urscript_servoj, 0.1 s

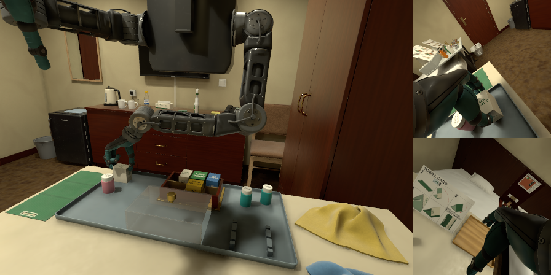R joints 90 33 -83 94 -122 79 -118, 629 -92 1212, 0 0 -100, 100 0 0, 96, tips 15 -12 123, 21 106 124, 4 106 125, -13 107 122. L joints 22 6 -77 94 32 -57 -16, 241 -199 863, 1 -2 -100, 2 100 -2, 53, tips 15 -11 124, 24 -79 126, 6 -79 125, -10 -41 66. Torso joints 489. Camera 862 239 1204, -94 -18 -30, -20 98 4
servoj([1.5695, 0.5713, -1.4512, 1.6382, -2.1307, 1.3753, -2.0522]) # right
rq_move(0) # right
set_thumb([0.015, -0.012, 0.123]) # right
set_index([0.021, 0.106, 0.124]) # right
set_middle([0.004, 0.106, 0.125]) # right
set_ring([-0.013, 0.107, 0.122]) # right
servoj([0.3847, 0.0980, -1.3438, 1.6411, 0.5661, -0.9885, -0.2870]) # left
rq_move(113) # left
set_thumb([0.015, -0.011, 0.124]) # left
set_index([0.024, -0.079, 0.126]) # left
set_middle([0.006, -0.079, 0.125]) # left
set_ring([-0.010, -0.041, 0.066]) # left
set_torso([0.489])

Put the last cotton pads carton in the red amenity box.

rq_move(157) # left
set_thumb([0.016, -0.026, 0.123]) # left
set_index([0.023, -0.076, 0.125]) # left
set_middle([0.006, -0.076, 0.124]) # left
set_ring([-0.010, -0.041, 0.064]) # left
